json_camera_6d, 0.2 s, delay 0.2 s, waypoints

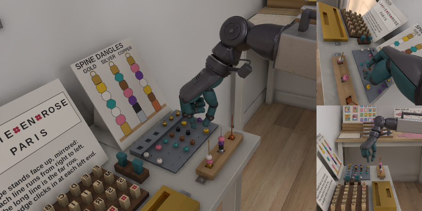R 102 43 729, 16 88 45, -99 17 3, 1, tips 16 33 121, 16 62 122, 6 36 86, -9 31 78, -18 32 70. Base. Camera 1300, -11 -85 -51
{"arm": {"position": [0.102, 0.043, 0.729], "rotation": [0.051, 0.449, -0.892, -0.986, 0.165, 0.027], "gripper": 0.001, "thumb": [0.016, 0.033, 0.121], "index": [0.016, 0.062, 0.122], "middle": [0.006, 0.036, 0.086], "ring": [-0.009, 0.031, 0.078], "little": [-0.018, 0.032, 0.070]}, "base": [0.000, 0.000, 0.000]}

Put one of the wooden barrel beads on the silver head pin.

{"arm": {"position": [0.090, 0.073, 0.760], "rotation": [0.051, 0.457, -0.888, -0.987, 0.161, 0.026], "gripper": 0.006, "thumb": [0.015, 0.030, 0.122], "index": [0.015, 0.066, 0.122], "middle": [0.006, 0.036, 0.087], "ring": [-0.009, 0.031, 0.079], "little": [-0.018, 0.033, 0.071]}, "base": [0.000, 0.000, 0.000]}
